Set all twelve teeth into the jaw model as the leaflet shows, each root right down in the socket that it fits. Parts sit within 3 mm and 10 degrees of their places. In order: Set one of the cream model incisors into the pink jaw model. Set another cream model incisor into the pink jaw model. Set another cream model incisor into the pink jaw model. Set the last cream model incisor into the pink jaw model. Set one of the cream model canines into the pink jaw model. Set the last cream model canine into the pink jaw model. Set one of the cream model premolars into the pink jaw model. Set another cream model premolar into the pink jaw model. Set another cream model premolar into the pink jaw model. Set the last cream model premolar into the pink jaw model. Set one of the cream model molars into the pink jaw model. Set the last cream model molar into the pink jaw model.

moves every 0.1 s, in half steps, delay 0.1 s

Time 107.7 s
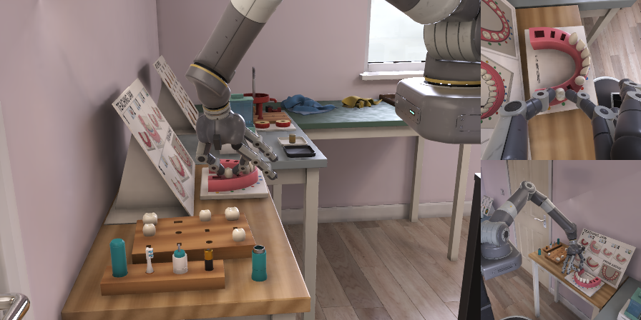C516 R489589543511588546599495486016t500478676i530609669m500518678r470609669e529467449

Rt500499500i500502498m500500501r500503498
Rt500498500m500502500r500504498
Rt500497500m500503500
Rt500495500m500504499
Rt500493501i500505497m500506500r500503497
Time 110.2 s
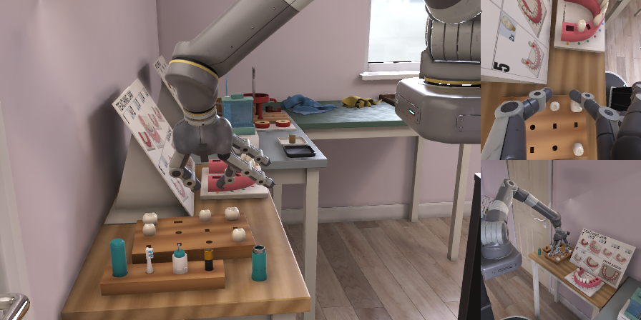C516 R479582494502588548600494507031t500472676i530624657m500526678r470623658e552467426

R495508478
hold
R500500498
hold
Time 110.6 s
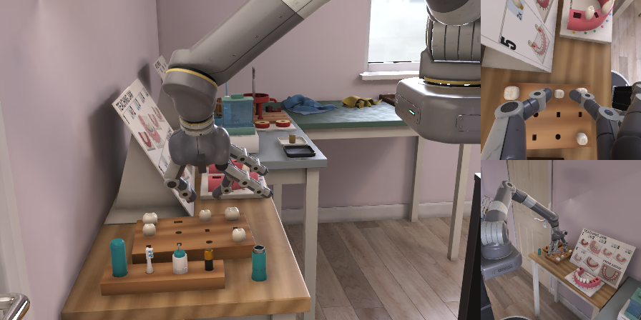C516 R477584488501588547599494510031t500472676i530624657m500526678r470623658e553468424

hold
R500512502
R500524500
R500530500
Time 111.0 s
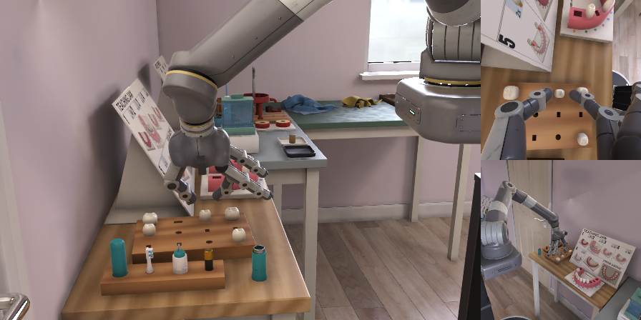C516 R477586488501588547599494510031t500472676i530624657m500526678r470623658e553469424

R500528500
R500524500
R500520500
R500514500
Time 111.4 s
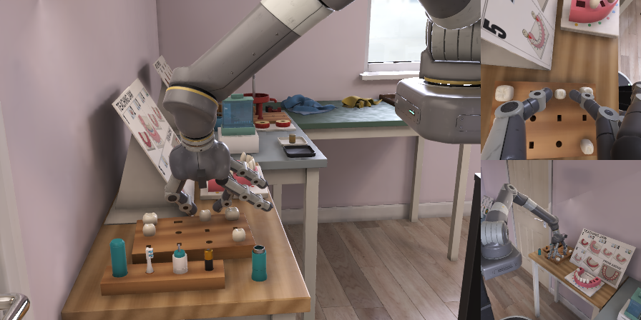C516 R477592488501588547599494510031t500472676i530624657m500526678r470623658e551473423

R500508500
R500504500
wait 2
Rt500506500m500495500r500501499
hold
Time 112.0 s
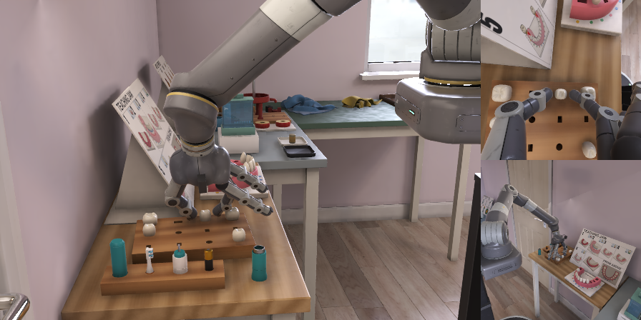C516 R477593488501588547599494510030t500472676i530624657m500526678r470623658e550474423

Rm500495500
R500500502t500506500m500495500r500502498
Rt500506500m500495500
Rt500502499m500497499r500502498
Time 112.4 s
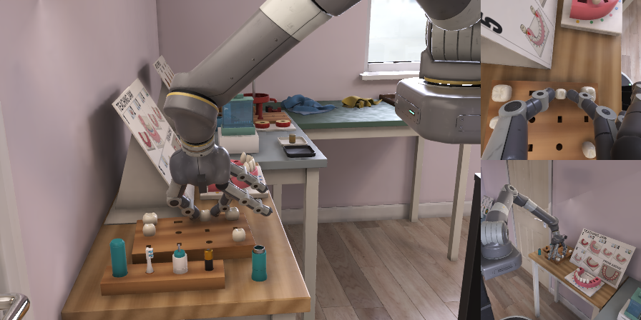C516 R477593488500588547599494510020t500478676i530624657m500521678r470622659e550474423

Rt500504498i500495504m500492497r500499500
Rt500505497i500493506m500490496r500494504
Rt500507497i500492506m500490496r500492506
Rt500507498i500492506m500490497r500494505
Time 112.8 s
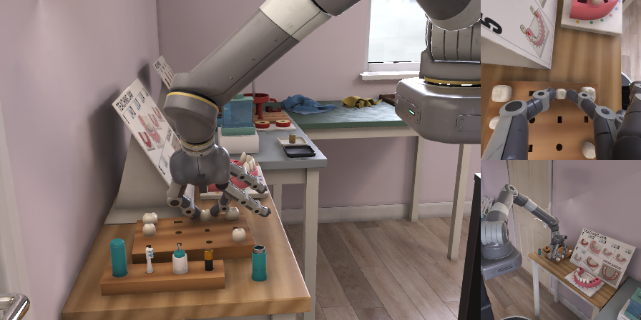C516 R477593488501588547599494510018t500479676i530621660m500520678r470617664e550474423

Ri500492506r500497502
Ri500492505
R500498500t500506498i500492505r500499501
R500494500i500492505r500496502
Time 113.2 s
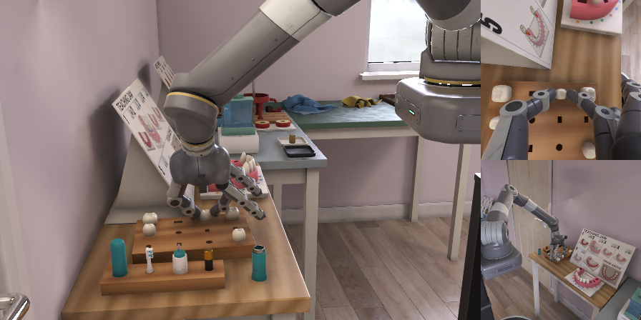C516 R477593488501588547599494510018t500479676i530611667m500520678r470609669e550474423

R500486500i500492505
R500478500i500492504r500497502
R501472506502498498500i500491504r500495503
R504468516502494498500
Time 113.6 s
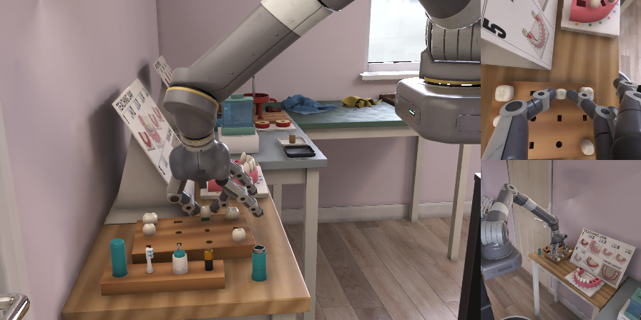C516 R477591488500588547599494510018t500479676i530601673m500520678r470605671e551472424

R508466533500488500500i500496502r500498501
R513462557500482500500r500499500
R518464578500476500500
R519468592500470500500r500498501
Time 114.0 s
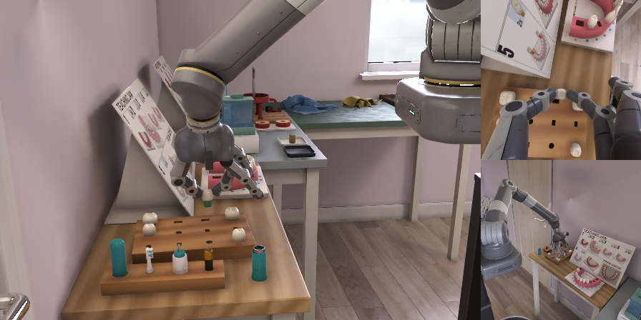C516 R479583495497588547598493519018t500479676i530595676m500520678r470602674e553464427

R520474598500468500500r500497501e487422572
R523478602500468500500
R523486602500468500500r500497501
R522492598500468500500r500496501
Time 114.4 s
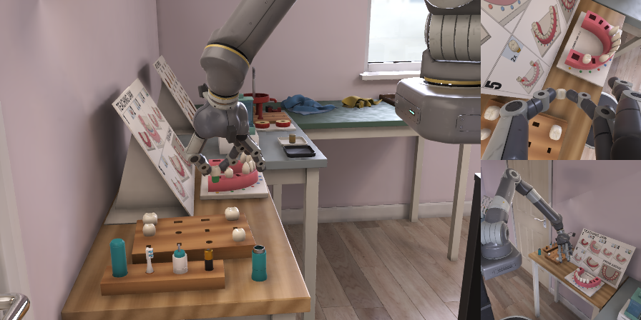C516 R483577516486588545591493542018t500479676i530595676m500520678r470598675e550448442

R519494590500470502500
R518496580500476502500
R515498571500478500500
R514500565500480500500
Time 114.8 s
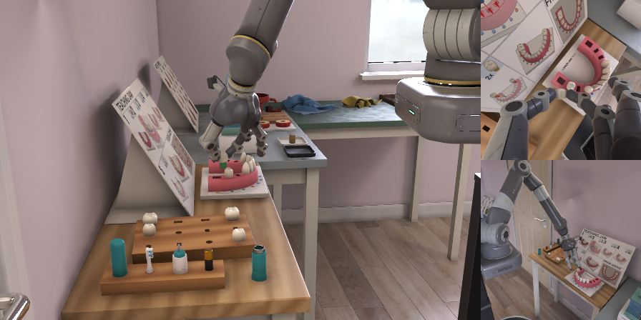C516 R487576536476588541579494561018t500479676i530595676m500520678r470594676e546436466

R514500563500480500500
R513498561498480500500
R513498561498480500500
R513500561500480500500e516486597
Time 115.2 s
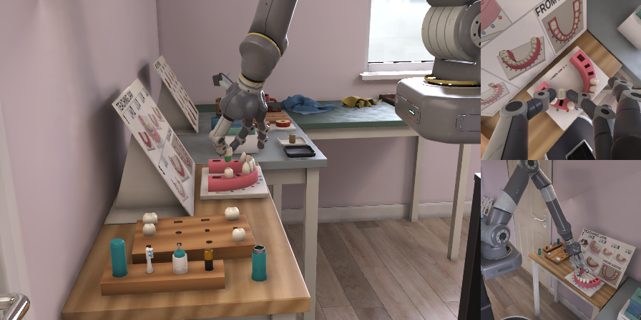C516 R490576550470588536568493573018t500479676i530595676m500520678r470594676e545430489

R511500561500482500500e517490589
R511500561498482500500e521492590
R513498561498480500500e527494589
R513498561498480500500e533498587
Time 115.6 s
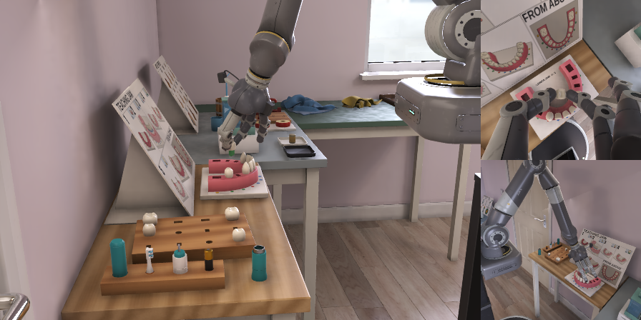C516 R492576563465588532557493582018t500479676i530595676m500520678r470594676e549428509

R510500553498482502500e532500579
R509500539500488502500e528502563
R507500523500492500500e521500540
R503500510
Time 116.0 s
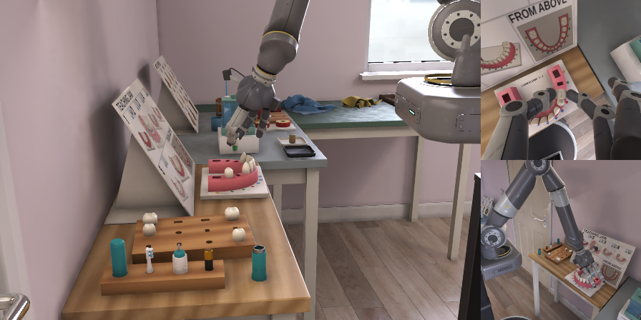C516 R494576575461588527546493589018t500479676i530595676m500520678r470594676e555427525

hold
hold
hold
R500510500
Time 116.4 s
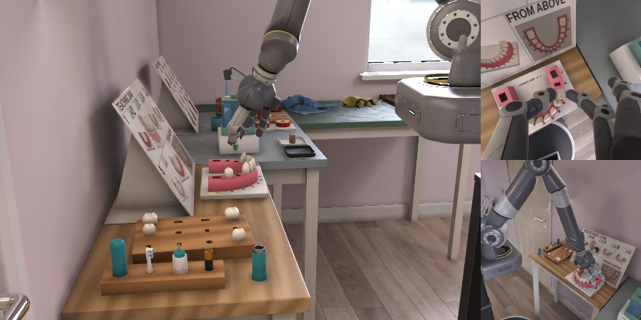C516 R495576576461588526544494589018t500479676i530595676m500520678r470594676e556428527

R500520498
R500526498
R500528500
R500524500
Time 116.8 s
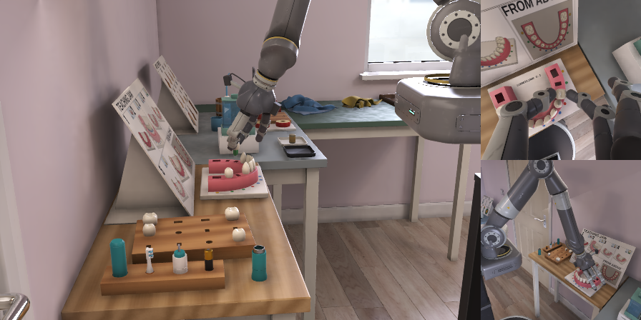C516 R495581576461588526545494589018t500479676i530595676m500520678r470594676e553430527

R500518500
R502514500
R500512500
R500512500
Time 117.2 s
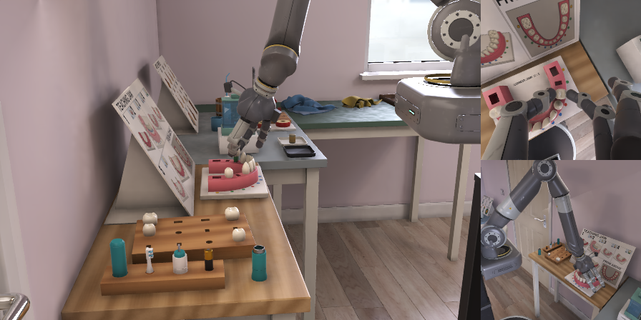C516 R495585576461588526545494589018t500479676i530595676m500520678r470594676e549433528

R500512500
R500512500
R500512500
R500512500
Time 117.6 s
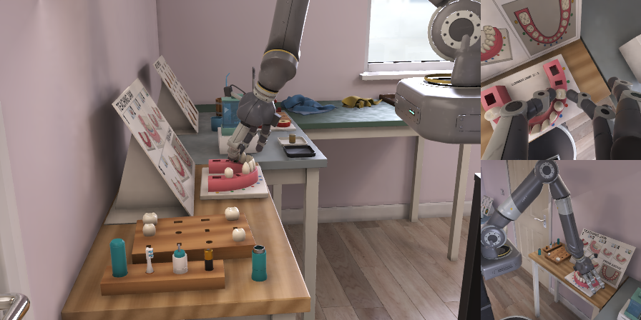C516 R495587576461588526545494589018t500479676i530595676m500520678r470594676e547435528

R500508500
R500504500
hold
hold
Rt500504499m500492498
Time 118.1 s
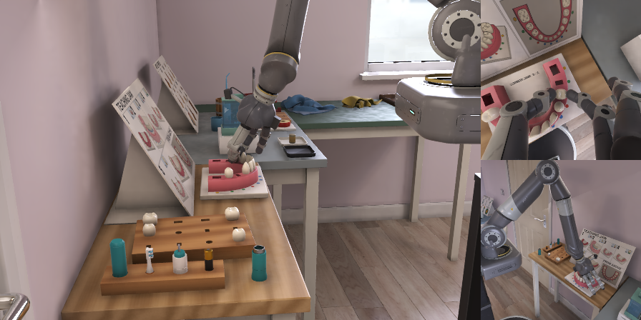C516 R495589576460588526544494589019t500479676i530595676m500521678r470594676e545436528

Rt500501499m500497499
Rt500499500m500501500
Rt500498500m500502500
Rt500497500m500503500
Rt500495500m500504500
Rt500494500i500514493m500504500r500514493
Rt500496500i500517491m500502500r500517491
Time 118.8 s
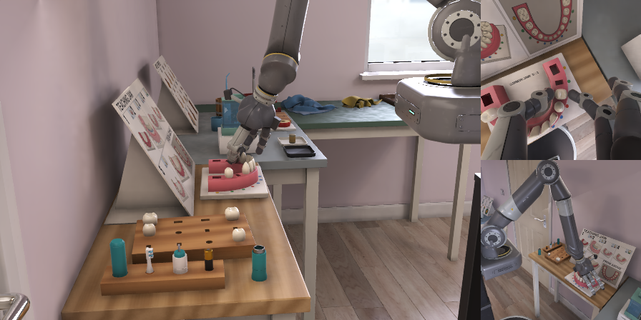C516 R495589576461588526544494589026t500475676i530595676m500524678r470595676e545436528

Rt500498500i500517490r500521488
Ri500516489r500514490
Ri500513490r500512491
R500498500i500510492r500508493
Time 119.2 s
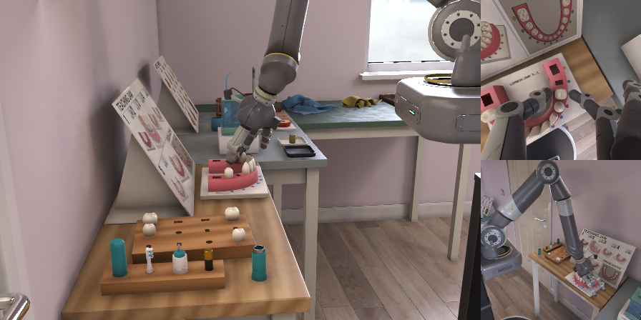C516 R495589576461588526545494589030t500472676i530617663m500526678r470617663e545436528

R500496500r500506495
R500488500
R502480498
R503474490500504500500
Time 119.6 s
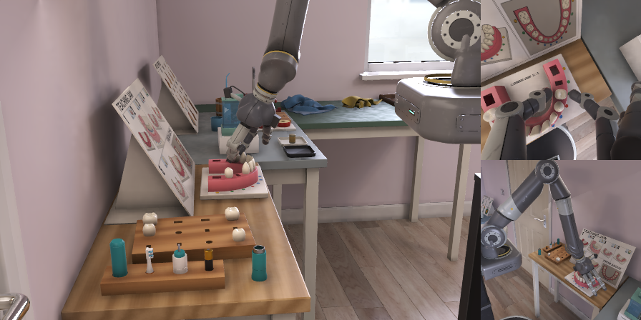C516 R495587576461588526545494589030t500472676i530624658m500526678r470624657e546435528

R503474475500506500500
R504476453500512500500
R504478435500516500500
R501484423500518500500r500501500
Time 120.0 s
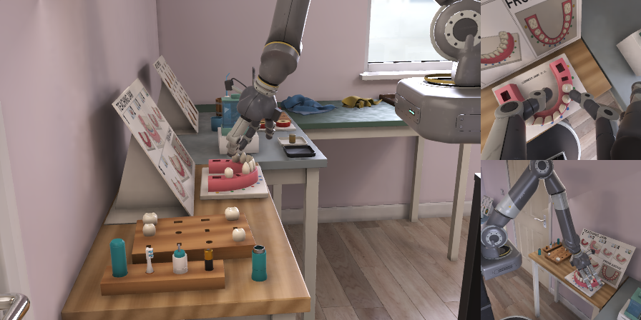C516 R496582568462588528551494586030t500472676i530624657m500526678r470624657e548431521

R499490422500518500500e491492408
R497496422500518500500e491498410
R491498427500518500500e491502410
R489500429500518500500e493508408
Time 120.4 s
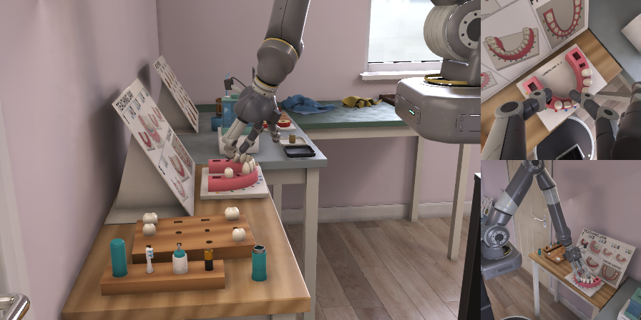C516 R495579552466588533562495578030t500472676i530624657m500526678r470625657e547428501

R488502431500516498500e494514404
R486502435502516498500e496520398
R482500438502516500500e499524393
R480500436500514500500
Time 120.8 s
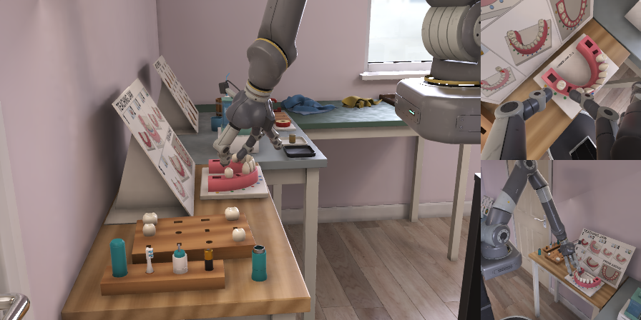C516 R493580537471588537571494570030t500472676i530624657m500526678r470625657e546431481

R476500434500514500500
R474502435500516500500e516550379
R469500431500516500500e520556385
R463500424502518500500e526568380
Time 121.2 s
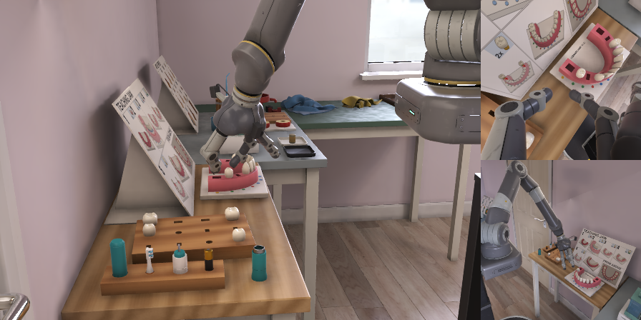C516 R487580523475589539579495561030t500472676i530624657m500526678r470625657e548439456

R453500413502520500500e530582380
R448500408500522500500
R444502408500520500500
R441502412500520500500
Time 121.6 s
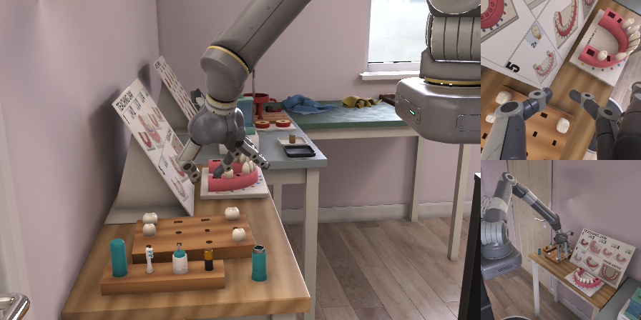C516 R477579503482588543588495547030t500472676i530624657m500526678r470625657e554456432

R437502415500520500500
R434504417500518500500
R432508420500518500500
R437514429498516500500
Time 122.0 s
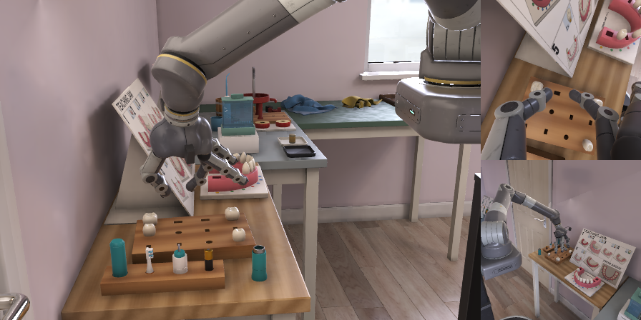C516 R463580484489588546594495534030t500472676i530624657m500526678r470625657e554473421

R444520440498514502500
R458518457498510502500
R473514473
R486506488498502500500
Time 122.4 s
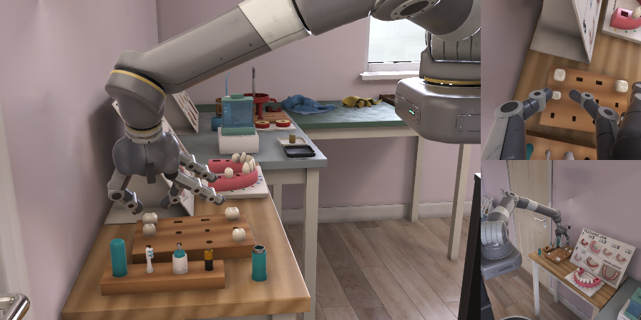C516 R452583472493588547597495524030t500472676i530624657m500526678r470625657e548486421

hold
hold
hold
R500512500
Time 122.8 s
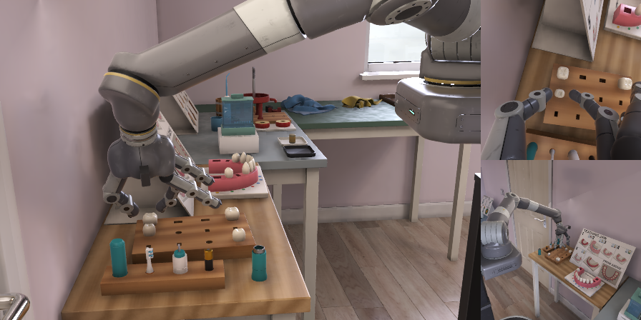C516 R451584471493588546597495523030t500472676i530624657m500526678r470625657e546487422

R500524500
R500530502
R500530502
R500526500
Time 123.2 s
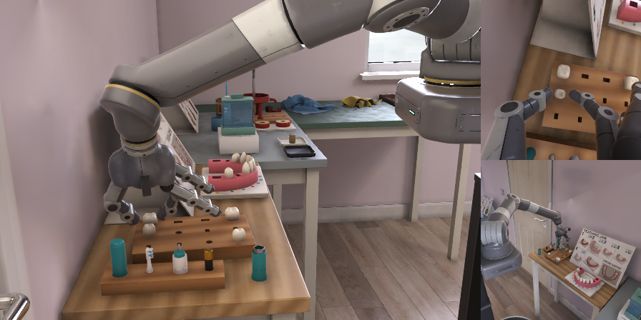C516 R451589472493588546597495523030t500472676i530624657m500526678r470625657e546490422

R500520500
R500514500
R500508500
R500504500
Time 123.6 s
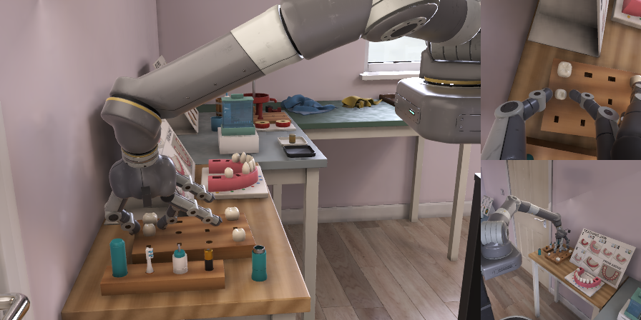C516 R451593471493588546597495523030t500472676i530624657m500526678r470625657e545493422

hold
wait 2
Rt500505500m500494500
hold
Rt500505500m500494500
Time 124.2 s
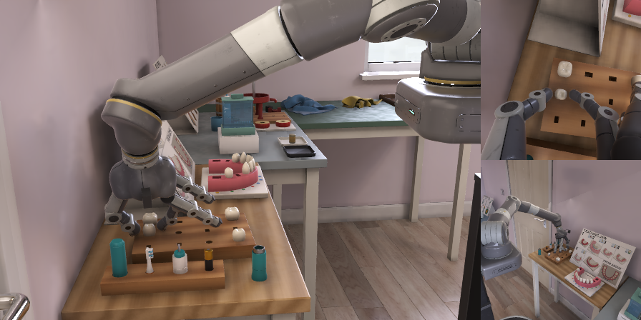C516 R451594471493588546597495523029t500473676i530624657m500525678r470625657e545493422

R502500502t500500499m500494500
Rt500502499m500497499
Rt500506498i500497503m500494497r500498502
Rt500508498i500493506m500492496r500493506
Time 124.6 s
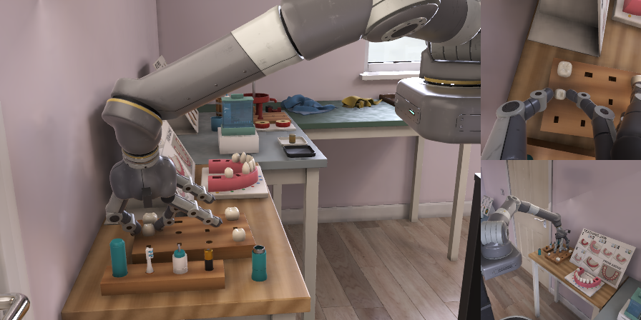C516 R451594471493588546597496524022t500474676i530624657m500519679r470625657e545493422

Rm500492497r500492506
Ri500492506r500492506
Ri500492506m500494498r500492506
Ri500492506r500492505
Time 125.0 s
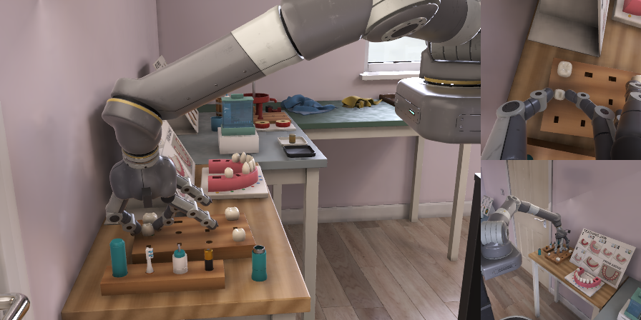C516 R451594471493588546597496524020t500474676i530617663m500517677r470616664e545493422

Ri500492505r500492505
Ri500492505r500492505
Ri500492505r500492505
R500496500i500492504r500492505
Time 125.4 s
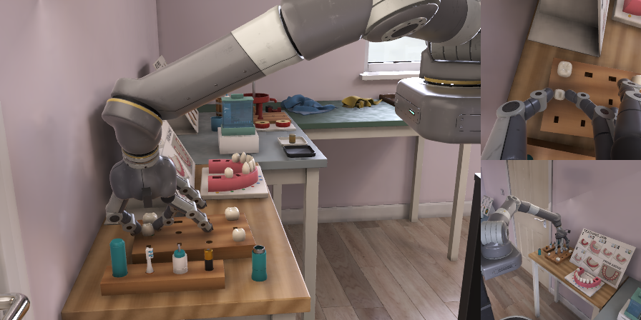C516 R451594471493588546597496524020t500474676i530607670m500517677r470607670e545493422

R500492500r500492504
R500486500
R500480500i500496502m500493498r500496502
R502472504502498500500i500496502r500497501
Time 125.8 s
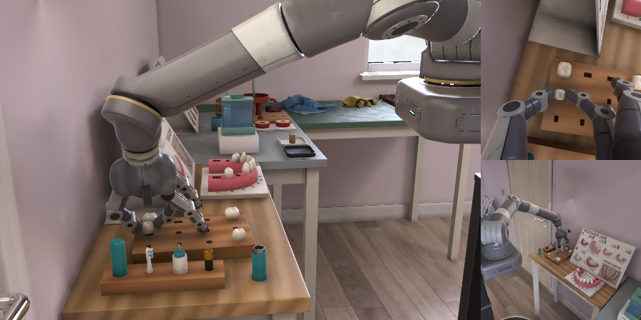C516 R451592471493588546597496523018t500476676i530599674m500518677r470598675e545492422

R505468509502494500500
R510464517500486500500
R518462528500480500500
R525464537500474500500
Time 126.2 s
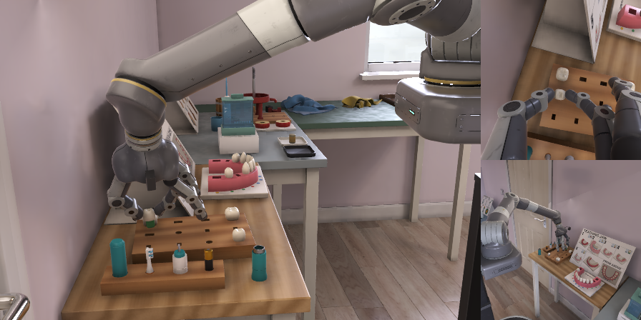C516 R452585473490588546596495529018t500476676i530595676m500518677r470595676e548486421

R530468545500468500500
R532474548500464500500
R532480548500464500500
R530486549500464500500
